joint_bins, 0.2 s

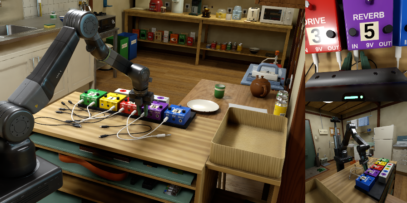R joints 3 54 68 5 44 -20, 708 -86 49, 25 5 -97, 23 -97 1, 23. Torso joints 449. Base. Camera -537 -970 720, 77 52 -37, 57 -82 5

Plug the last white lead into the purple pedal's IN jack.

128 128 129 128 128 128 57 128 128 128 128
